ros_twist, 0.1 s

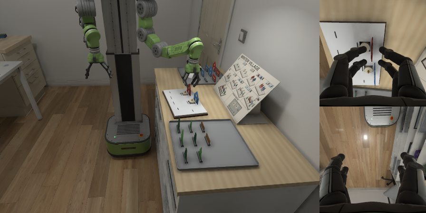R 368 -125 1006, 0 0 -100, 0 100 0, 126, tips 18 -74 147, 18 74 147, -18 74 147, -18 -74 147. L 424 463 954, -1 -1 -100, -9 100 -1, 28, tips 19 22 146, 18 -22 147, -18 -23 147, -18 22 146. Base. Camera 1489 129 1524, -82 10 -57, 11 99 3

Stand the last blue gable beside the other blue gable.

right_twist: {linear: {x: 0.000, y: 0.000, z: 0.000}, angular: {x: 0.00, y: 0.00, z: 0.00}}
right_gripper: {position: 0.126}
right_thumb: {thumb_x: 0.000, thumb_y: 0.000, thumb_z: 0.000}
right_index: {index_x: 0.000, index_y: 0.000, index_z: 0.000}
right_middle: {middle_x: 0.000, middle_y: 0.000, middle_z: 0.000}
right_ring: {ring_x: 0.000, ring_y: 0.000, ring_z: 0.000}
left_twist: {linear: {x: -0.097, y: 0.084, z: 0.134}, angular: {x: 0.01, y: -0.01, z: -0.04}}
left_gripper: {position: 0.028}
left_thumb: {thumb_x: 0.000, thumb_y: 0.000, thumb_z: 0.000}
left_index: {index_x: 0.000, index_y: 0.000, index_z: 0.000}
left_middle: {middle_x: 0.000, middle_y: 0.000, middle_z: 0.000}
left_ring: {ring_x: 0.000, ring_y: 0.000, ring_z: 0.000}
cmd_vel: {linear: {x: 0.000, y: 0.000}, angular: {z: 0.00}}
